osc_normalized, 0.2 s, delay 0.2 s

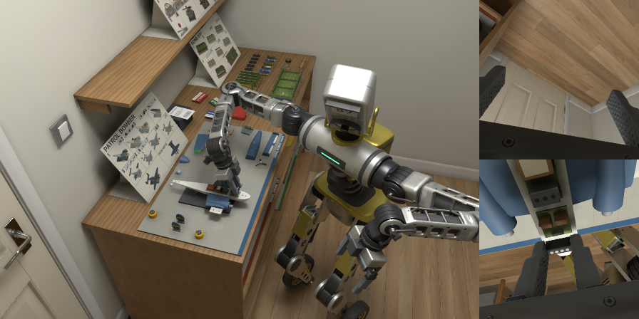R 292 -277 107, -18 29 -94, -84 -54 -1, 25. L 359 282 271, 29 -17 -94, 50 86 0, 110. Base. Camera 948 569 1228, -46 -58 -67, -76 65 -3

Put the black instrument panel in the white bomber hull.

[-0.003, 0.005, -0.036, 0.000, 0.000, 0.000, 1.00, 0.000, 0.000, 0.000, 0.000, 0.000, 0.000, -1.00, 0.000, 0.000, 0.000]
